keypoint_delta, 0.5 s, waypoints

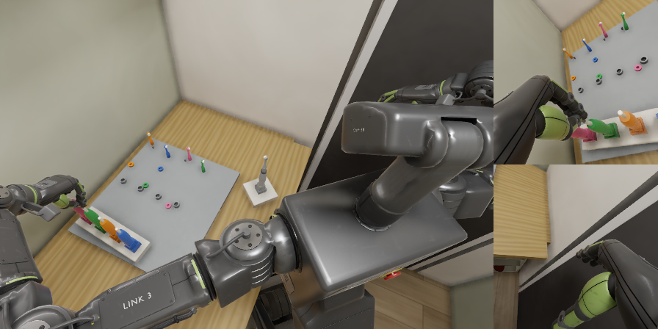R 459 497 536, 0 100 1, -57 0 82, 96, tips 15 -12 123, 21 106 124, 4 106 125, -13 107 122, -28 104 102. L -429 634 308, 0 100 0, -21 0 -98, 0, tips 15 -50 121, 24 -50 125, 6 -53 124, -10 -43 56, -22 -42 51. Base. Camera 848, 4 81 58, 100 -5 0

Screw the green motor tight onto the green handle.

R500500500 L500500500493500466507500534t499528502i501478501m499481501r500503506l501503508 B500500500
